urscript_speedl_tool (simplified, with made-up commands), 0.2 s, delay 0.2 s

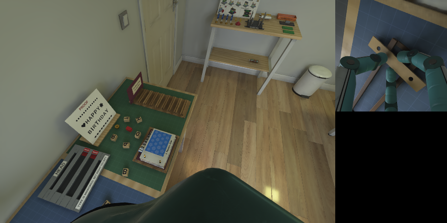R -636 716 -258, -24 88 -40, 44 47 76, 21, tips 0 -16 151, 18 10 152, -17 10 152. Base. Head -52 52. Camera 737, 0 78 62, 100 0 0

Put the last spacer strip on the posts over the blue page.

speedl(in_tool([-0.011, -0.014, -0.058, 0.00, 0.00, 0.00]), a=5)
rq_move(245)
set_thumb([0.000, 0.000, 0.000])
set_index([0.000, 0.000, 0.000])
set_middle([0.000, 0.000, 0.000])
set_base([0.000, 0.000, 0.00])
set_head([0.00, 0.00])
